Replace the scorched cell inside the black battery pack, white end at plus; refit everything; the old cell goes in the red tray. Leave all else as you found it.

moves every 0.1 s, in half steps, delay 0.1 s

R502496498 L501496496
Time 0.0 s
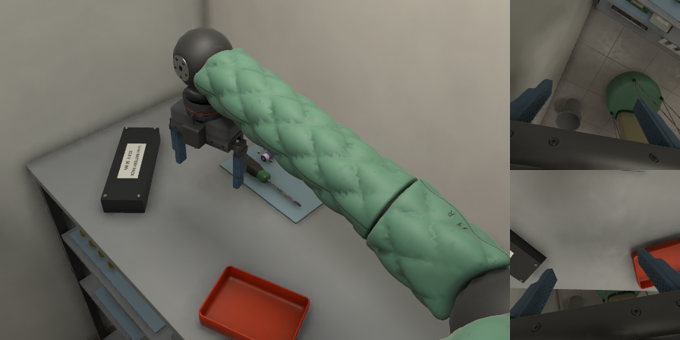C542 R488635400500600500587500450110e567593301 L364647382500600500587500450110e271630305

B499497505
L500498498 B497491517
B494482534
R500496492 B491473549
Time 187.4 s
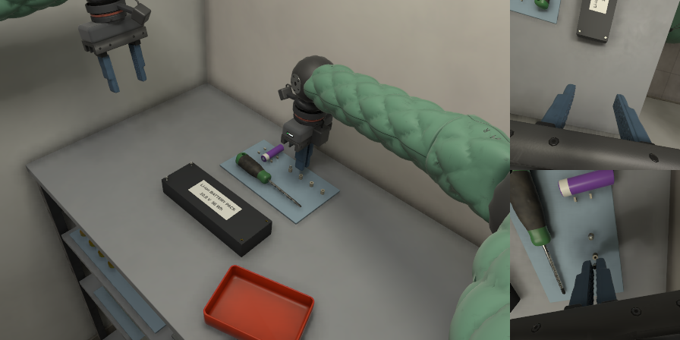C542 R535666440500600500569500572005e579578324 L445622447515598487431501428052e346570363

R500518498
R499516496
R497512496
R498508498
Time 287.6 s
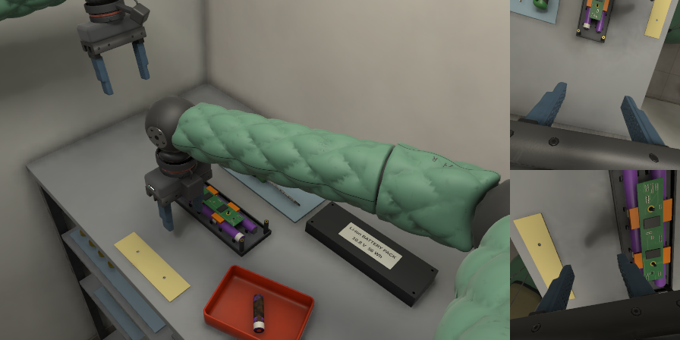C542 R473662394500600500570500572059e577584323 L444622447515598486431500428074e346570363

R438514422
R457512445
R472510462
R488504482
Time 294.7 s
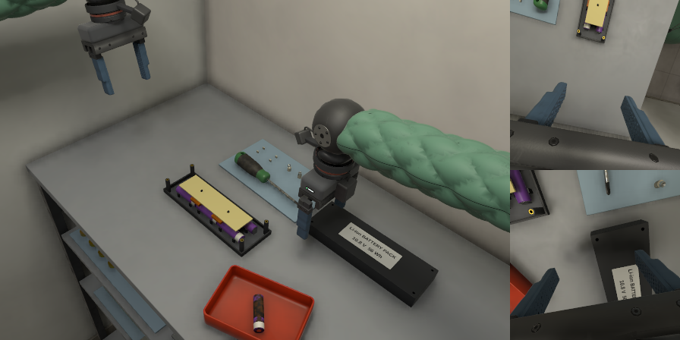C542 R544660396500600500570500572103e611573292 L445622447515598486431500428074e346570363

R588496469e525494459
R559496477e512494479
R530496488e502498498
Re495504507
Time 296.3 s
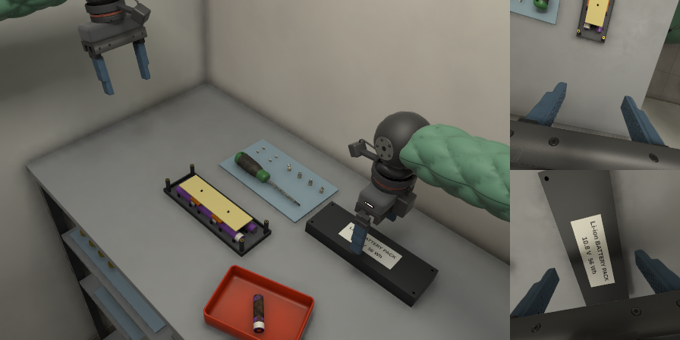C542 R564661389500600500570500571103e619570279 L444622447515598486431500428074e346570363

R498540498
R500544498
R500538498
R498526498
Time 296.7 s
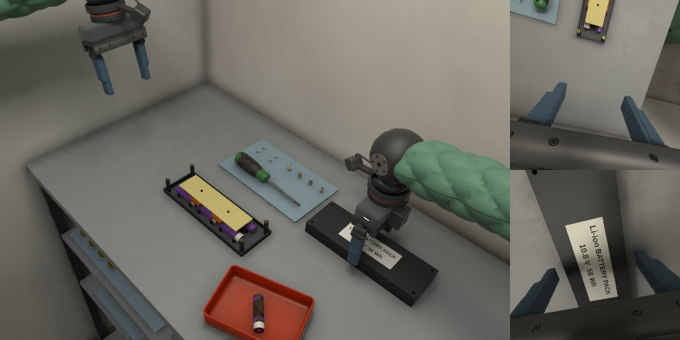C542 R564670389500600500569500572103e618574280 L445622447515598486431500428074e346570363

R498512498
R498504498
hold
hold
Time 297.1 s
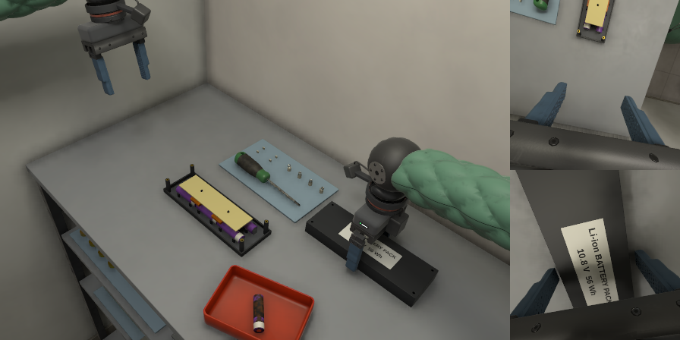C542 R564673389500600500569500572103e617576280 L445622447515598486431500428074e346570363

R498496498502500500477
hold
R498496498500500500500
hold
R498496498500500500495
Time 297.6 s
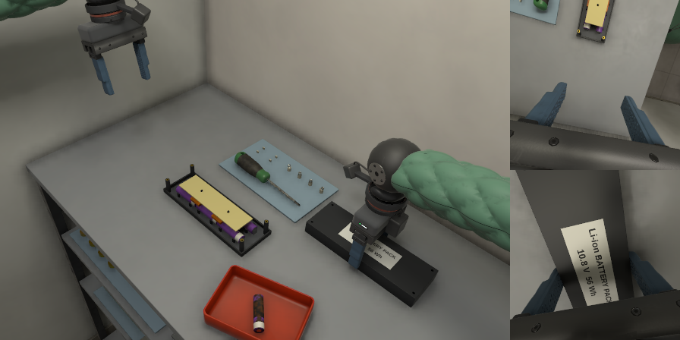C542 R564673389500600500569500572083e617576280 L445622447515598486431500428074e346570363

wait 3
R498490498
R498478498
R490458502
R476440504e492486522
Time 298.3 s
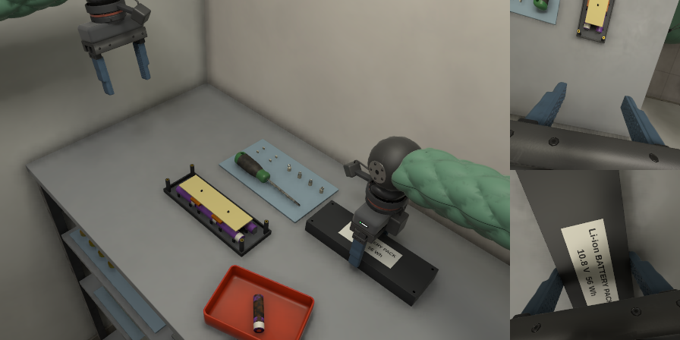C542 R564672389500600500569500572083e617575280 L445622447515598486431500428074e346570363

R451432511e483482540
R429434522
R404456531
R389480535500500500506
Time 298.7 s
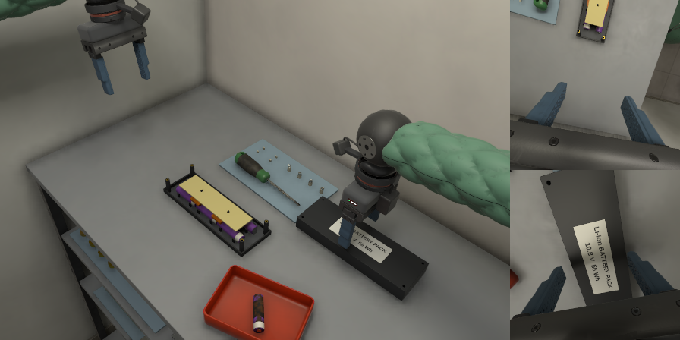C542 R555660392500600500569500572083e616571284 L444622447515598486431500428074e346570363

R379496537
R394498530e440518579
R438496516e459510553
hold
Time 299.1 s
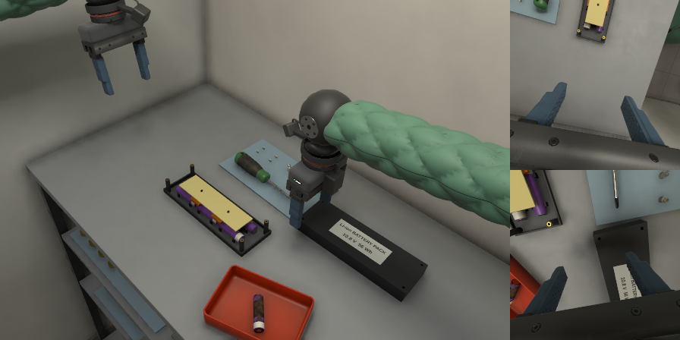C542 R533658399500600500569500572079e606574298 L445622447515598486431500428074e346570363

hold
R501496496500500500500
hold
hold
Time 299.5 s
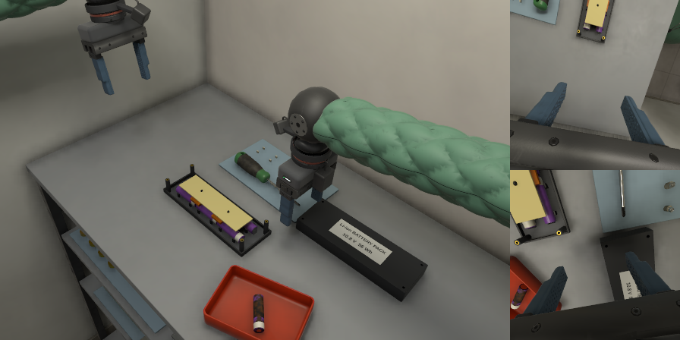C542 R531657399500600500569500572079e605574299 L445622446515598486431500428074e346570363

R511498496500500500524 L496498499
R530500488
R563502478
R588504471500498500500
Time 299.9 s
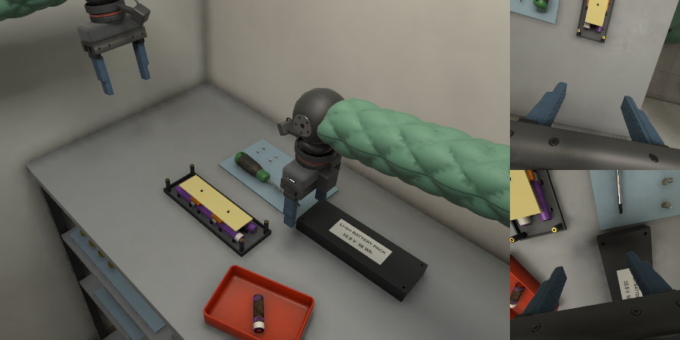C542 R534658399500600500569500572092e607574298 L444622447515598486431500428074e346570363

R602504466e532490455
R598506467500498500500
R575504476500498498500
R544502487
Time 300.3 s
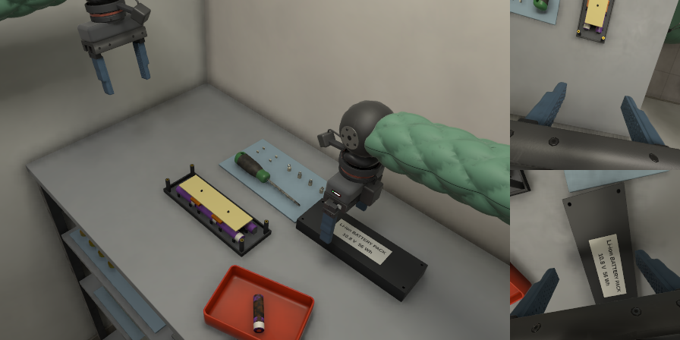C542 R553659393500600500569500573103e615571286 L445622446515598486431500428074e346570363

R519498494
hold
hold
hold
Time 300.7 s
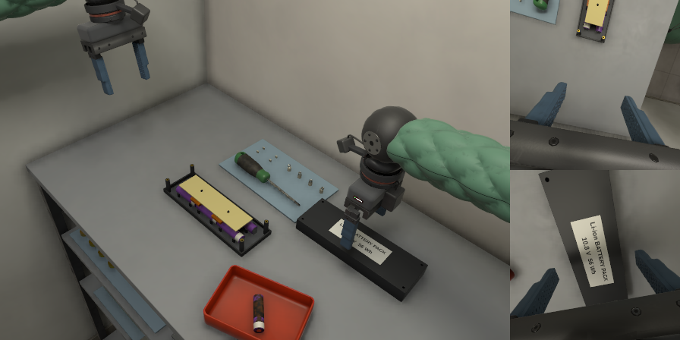C542 R560660391500600500568500573103e617571283 L444622447515598486431500428074e346570363

R499504496
R497514496
R497530496
R498540498
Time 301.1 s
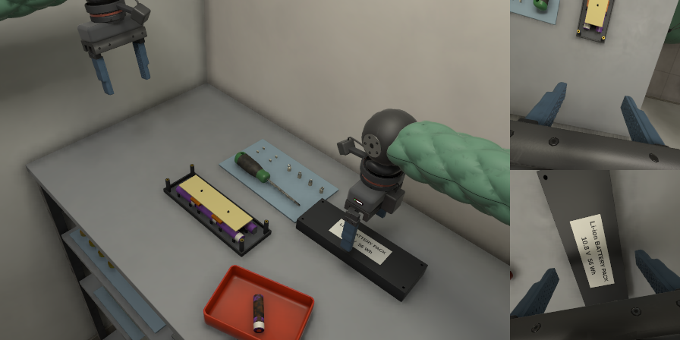C542 R560662391500600500568500573103e617572282 L445622446515598486431500428074e346570363

R500544498
R498538498
R498526498
R500512498
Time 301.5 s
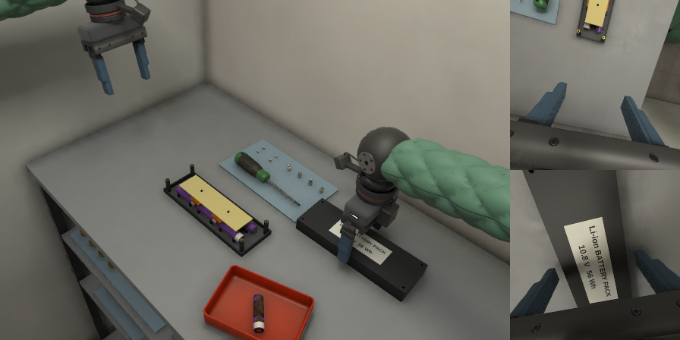C542 R560671391500600500568500573103e615576283 L444622447515598486431500428074e346570363

R500504498
hold
hold
R496496499500500500476
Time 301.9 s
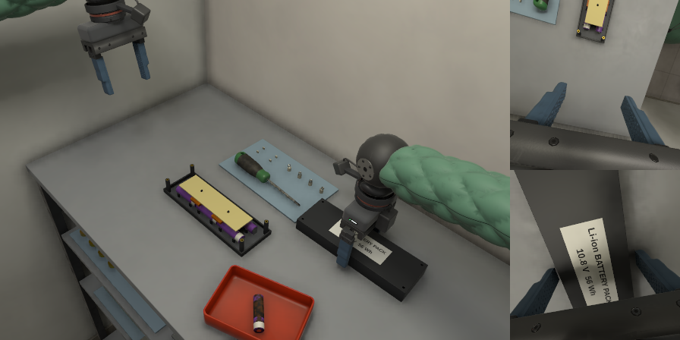C542 R560673391500600500568500573103e615577284 L444622447515598486431500428074e346570363

hold
hold
hold
hold
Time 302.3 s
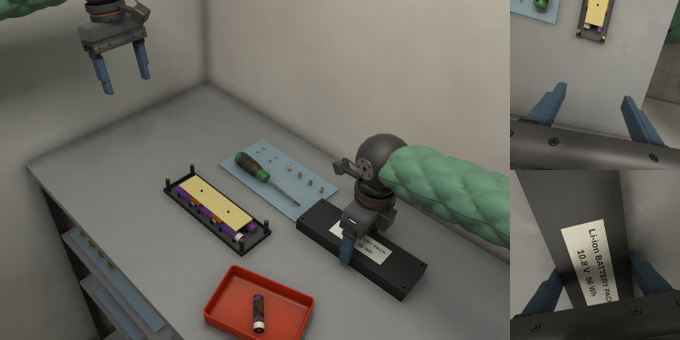C542 R560673391500600500568500573083e615577284 L444622447515598486431500428074e346570363

hold
R499490496502500500495
R498480498502500500504
R490460502e493488518
R480442504
R459432510
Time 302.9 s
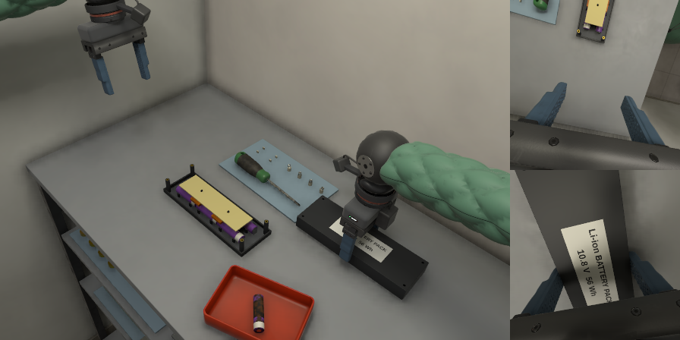C542 R559670391500600500568500573083e616575283 L445622447515598486431500428074e346570363

R436436516
R410454527
R396476530498502500500e446512580
R386490532e437516585
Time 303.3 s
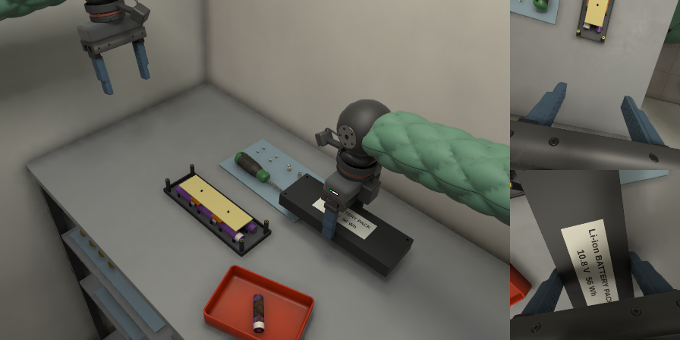C542 R547658395500600501568499573083e613572290 L444622446515598486431500428074e346570363

R382494535e431520584
R378496535e424524584
R382498535502502500500e420526582
R384498534e417526579
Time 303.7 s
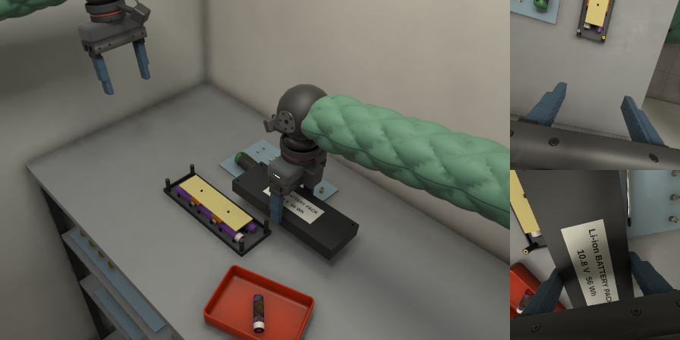C542 R524658402500600499569500573083e601575304 L444622447515598486431500428074e346570363

R384498532e413522578
R390500531e414520571
R399504527e415522565
R428506520e434520547
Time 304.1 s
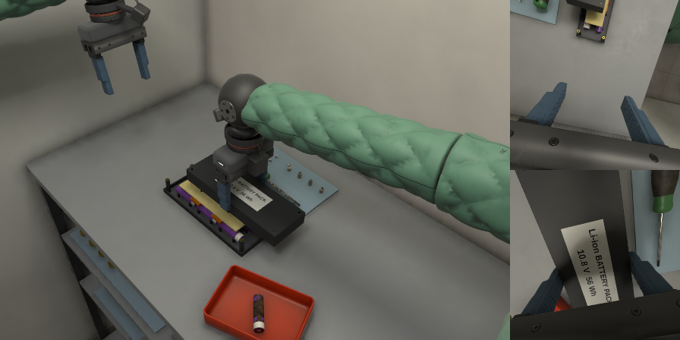C542 R498659410500600500569500572083e582579321 L444622447515598486431500428074e346570363

R455504511
R480500504
hold
hold
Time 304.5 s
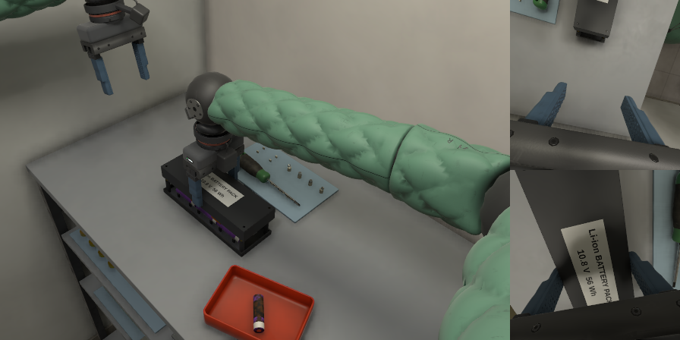C542 R489660412500600500569500572083e578580324 L444622447515598486431500428074e346570363

hold
hold
hold
R502498498
hold
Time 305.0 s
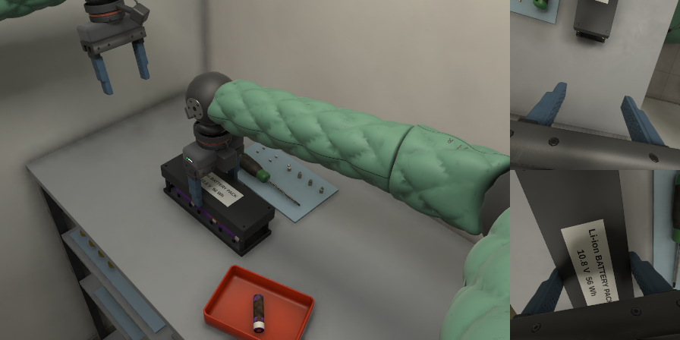C542 R489660412500600500569500572083e578580324 L444622447515598486431500428074e346570363

hold
R500496498
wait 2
R500498498
R498502500
R496506501
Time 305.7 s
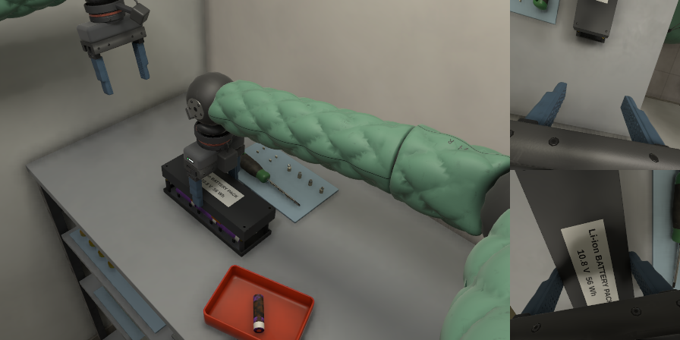C542 R490660412500600500569500572083e578580324 L444622447515598486431500428074e346570363

R494508501
R496508503
R496506501
R498502500
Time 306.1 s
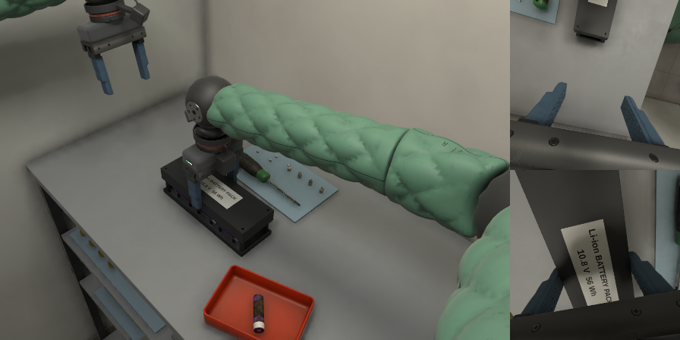C542 R489662413500600500569500572083e577581324 L444622447515598486431500428074e346570363

R500504498
R500506498
R499508496
R500508498
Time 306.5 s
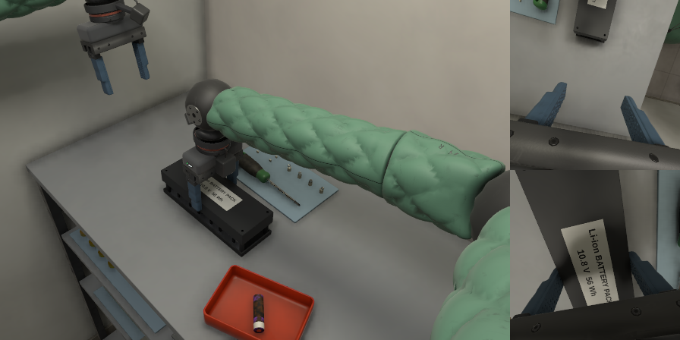C542 R489664413500600500570500572083e576582324 L444622447515598486431500428074e346570363

R500508498
R500508498
R500508498
R500510498
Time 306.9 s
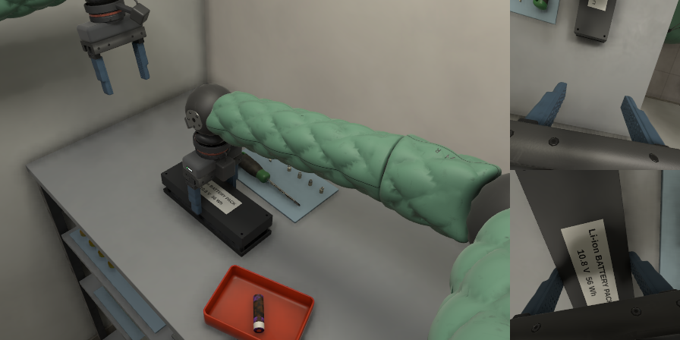C542 R489666413500600500569500572083e576584324 L444622447515598486431500428074e346570363

R500510498
R500508498
R500506498
R500504498
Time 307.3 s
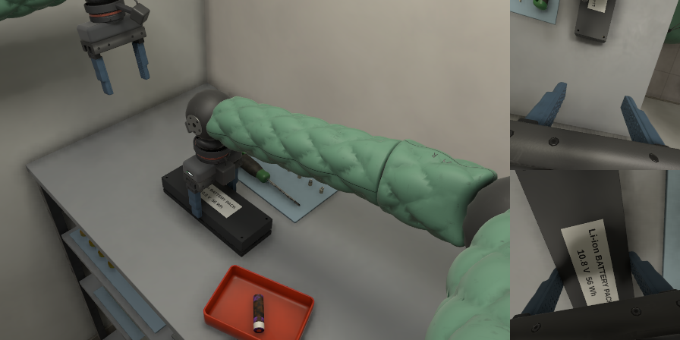C542 R489669413500600500569500572083e575585324 L444622447515598486431500428074e346570363

R500502498
hold
hold
R500498498500500500510
R500498498500500500509
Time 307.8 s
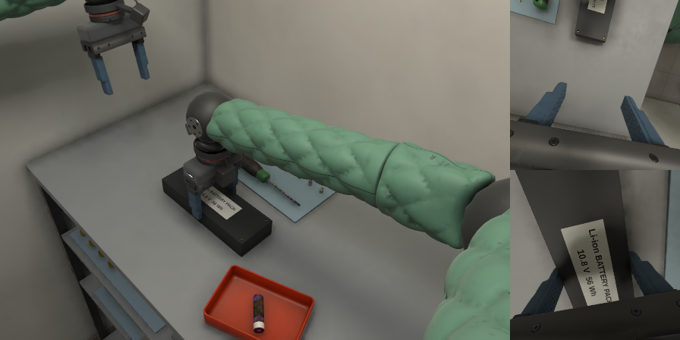C542 R489670413500600500569500572083e575586324 L444622447515598486431500428074e346570363

hold
hold
R500494498
R499488496
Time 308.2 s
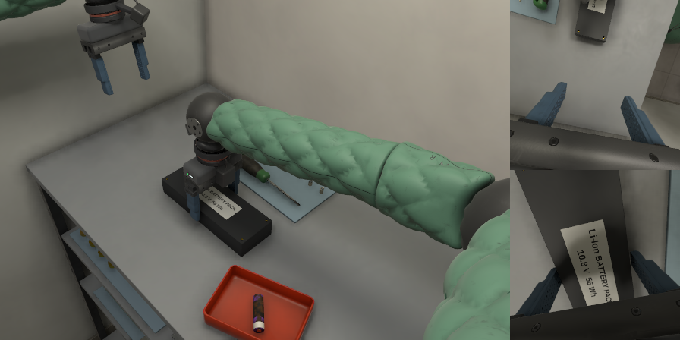C542 R489670413500600500569500572092e575586324 L444622447515598486431500428074e346570363

R502478498
R504466497e492488510
R515458501e498482509
R534454508
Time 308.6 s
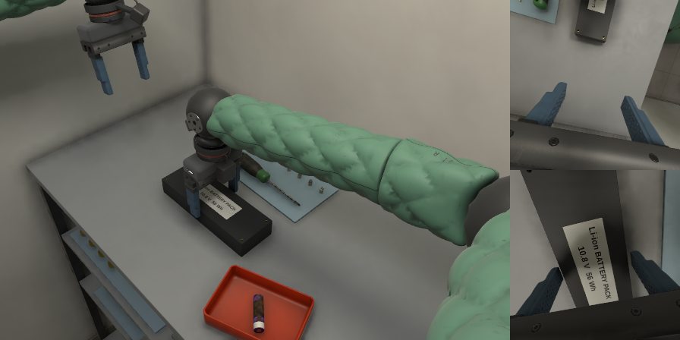C542 R489667413500600500569500572092e576584324 L444622447515598486431500428074e346570363

R564460514500500500460
R594468521500502500460
R615482525500502500460e527488483
R626492529500500500460e525490483
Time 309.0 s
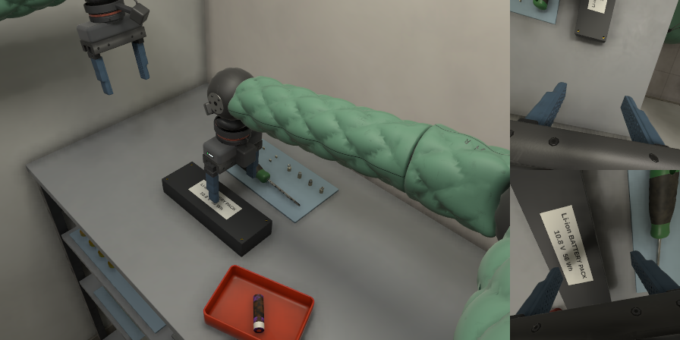C542 R500659417500600500570500572084e582579321 L444622447515598486431500428074e346570363

R624498529500500500460e518494486
R628502531500500500470e514500487
R617508529e505504493
R607520526
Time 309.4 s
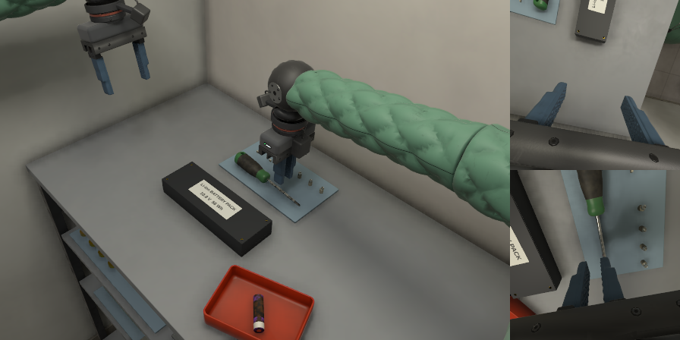C542 R527659423500600500570501572016e590576316 L444622447515598486431500428074e346570363

R583524521
R560522513
R529514505
R510504500
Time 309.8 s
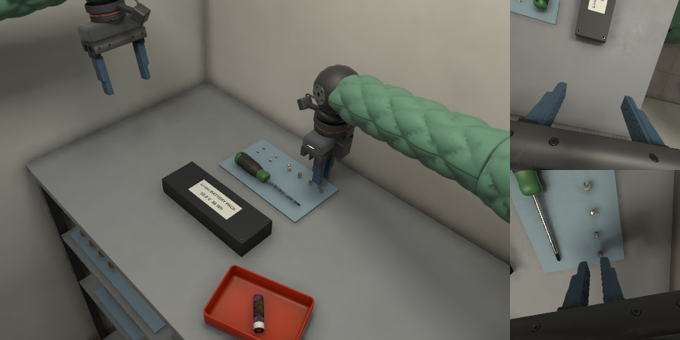C542 R545664428499600499570501572016e592577313 L444622447515598486431500428074e346570363

hold
hold
hold
hold
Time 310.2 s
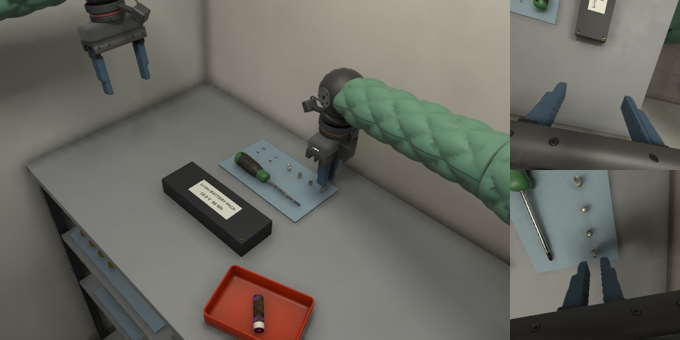C542 R547665428500600500570500572016e592578313 L444622447515598486431500428074e346570363

hold
R496496499
hold
hold
hold
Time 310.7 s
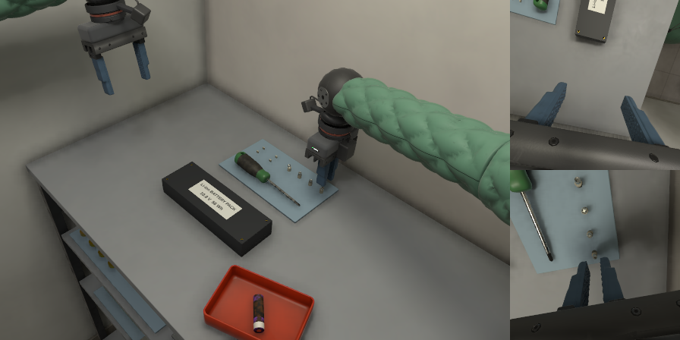C542 R546665429500600500570500572016e592578313 L444622447515598486431500428074e346570363

R496498499505500505500
R496504499509500513500
R498512498515500524500
R498516498518500531500
R500520500520500531500
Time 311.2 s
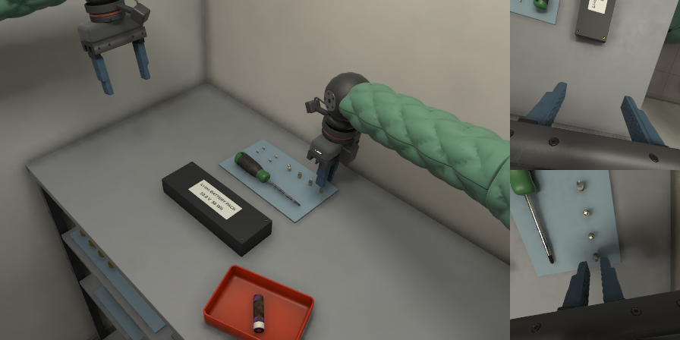C542 R546666429491599505570503572016e595580309 L444622447515598486431500428074e346570363

R498518500517500525500e501536482
R496514499509500517500e490524500
R496506499503500506484
hold
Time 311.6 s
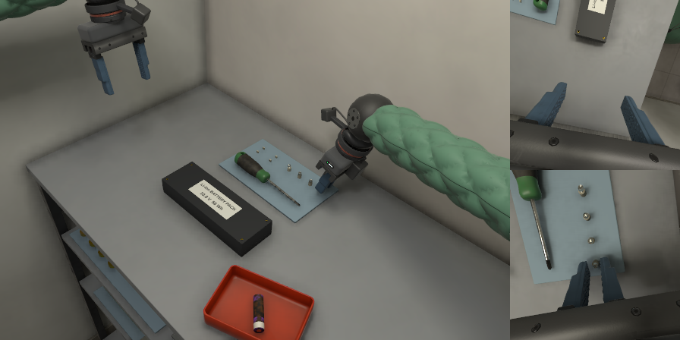C542 R546671429473595516569507572016e599586302 L445622446515598486431500428074e346570363

hold
hold
hold
hold
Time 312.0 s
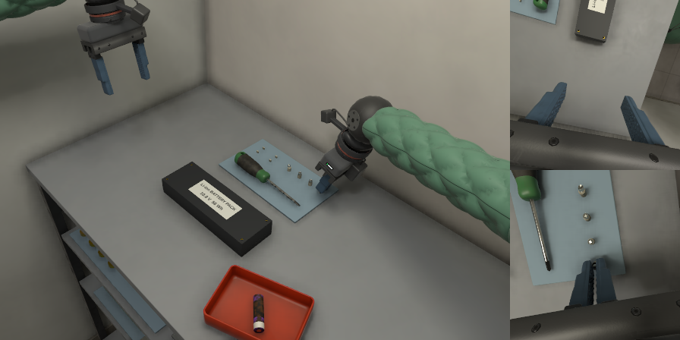C542 R546671429473595516569507572005e598586302 L444622447515598486431500428074e346570363

hold
hold
R498492498
R498484498
R498470498
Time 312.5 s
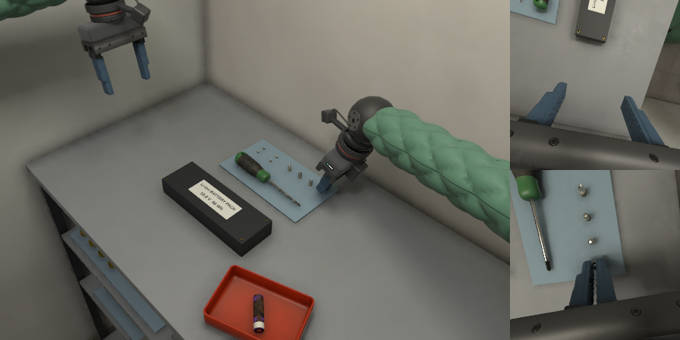C542 R546671429473595516569507572005e599586302 L444622447515598486431500428074e346570363

R491460498
R475448499
R453446499
R422452499497500496500
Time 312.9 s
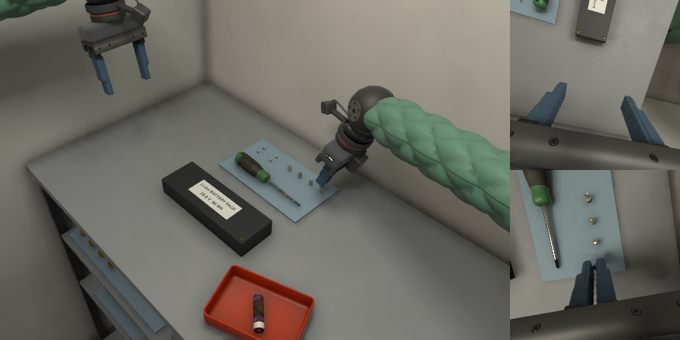C542 R544665429473595516569507572005e600583302 L444622447515598486431500428074e346570363

R396468497494500491500e452492558
R379482497491500487500e438494569
R377490497491500485500e426500573
R375496495491500485500e417508575
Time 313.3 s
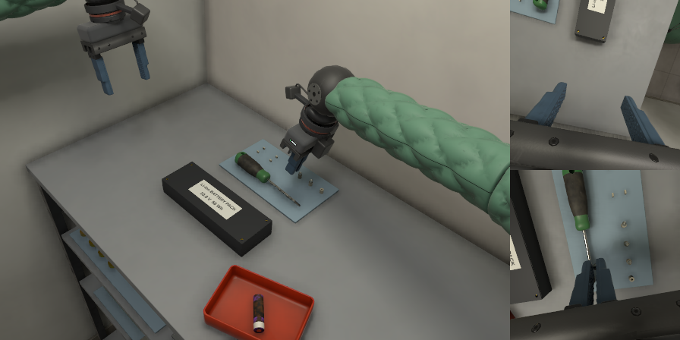C542 R525658429478597513569506572005e594580310 L444622447515598486431500428074e346570363

R375498495491500485500e411504576
R373498494491500485500e403504578
R377496495493500485500e398504574
R375496495493500485500e391506572
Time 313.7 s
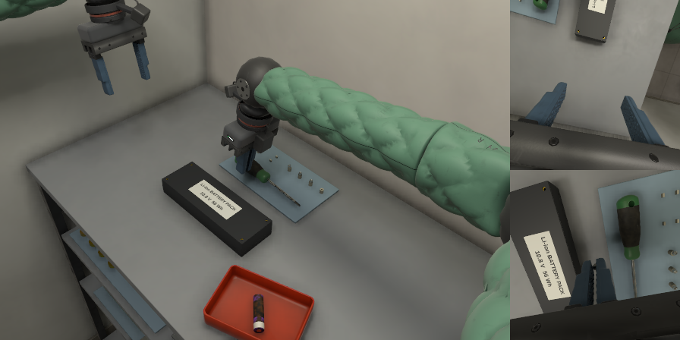C542 R499658428489599506570503572005e580580323 L444622447515598486431500428074e346570363

R371498496491500485500e383508569
R379498497494500489500e386510563
R393500496497500493500e398510550
R422500497497500496500
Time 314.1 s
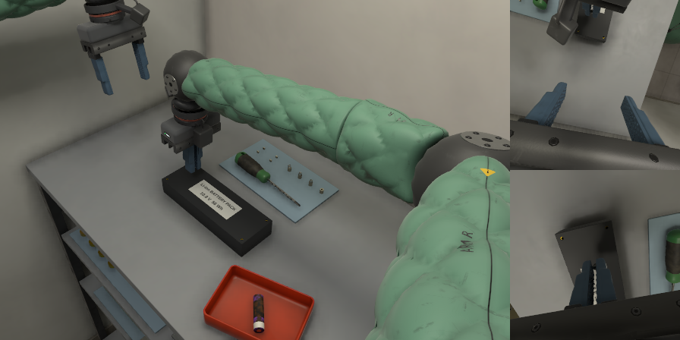C542 R474658427499600501570500572005e560579335 L444622447515598486431500428074e346570363

R448500496
R481500496
hold
R502496498
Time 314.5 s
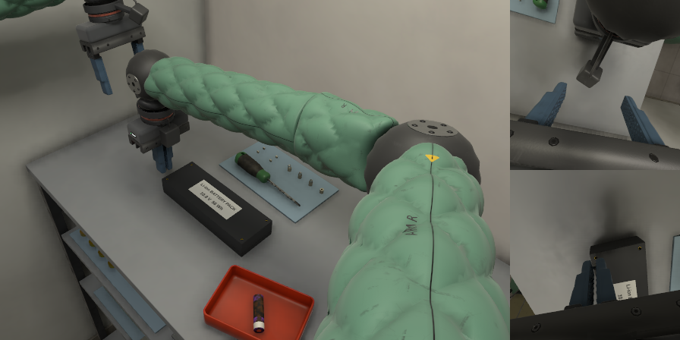C542 R462659427500600500570500572005e551580339 L444622447515598486431500428074e346570363

hold
hold
hold
R502498498
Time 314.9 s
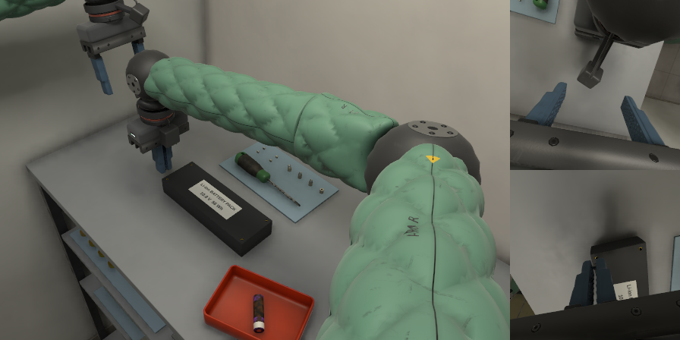C542 R462659427500600500570500572005e551580339 L444622447515598486431500428074e346570363

R504498497
hold
hold
hold
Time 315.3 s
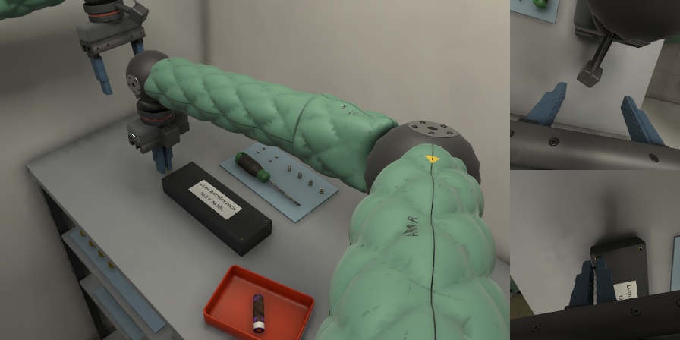C542 R462659427500600500570500572005e551580339 L444622447515598486431500428074e346570363

R504500497
R504506497
R504514497
R502518498
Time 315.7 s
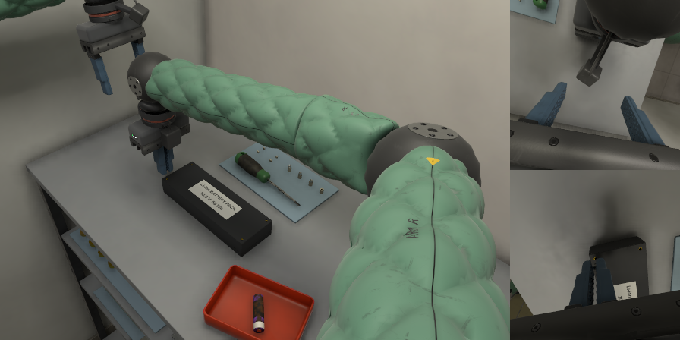C542 R462660427500600500570500572005e551581339 L444622447515598486431500428074e346570363

R504518497
R504516497
R502510498
R501504496
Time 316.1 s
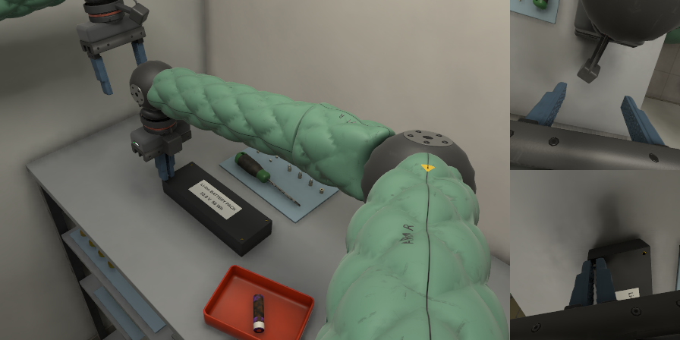C542 R462664427500600500570500572005e550583338 L444622447515598486431500428074e346570363

hold
hold
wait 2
R502498498500500500510
R502498498500500500509
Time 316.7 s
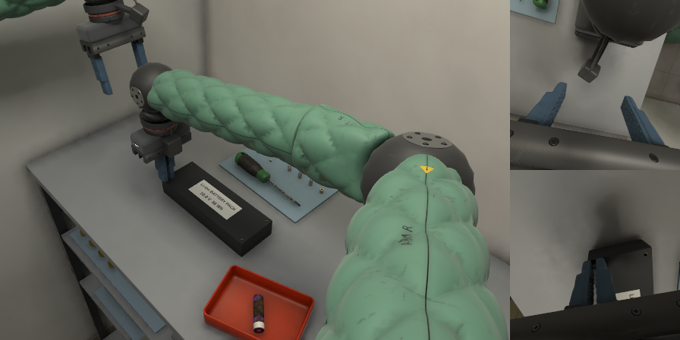C542 R462665427500600500570500572005e550583338 L444622447515598486431500428074e346570363

hold
hold
hold
R500490498
R502484498
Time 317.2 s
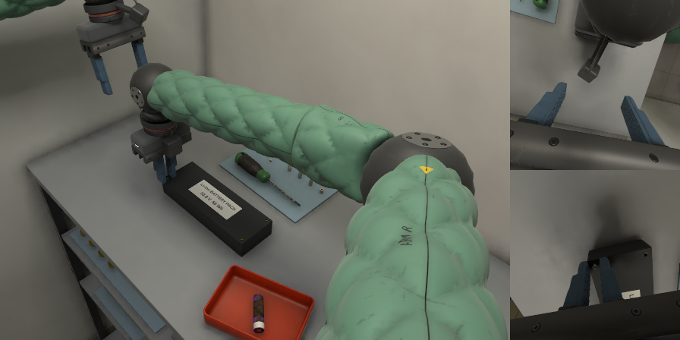C542 R462665427500600500570500572014e550583338 L444622447515598486431500428074e346570363

R507474497
R520468498
R547468501e516486497
R578476503e533486490
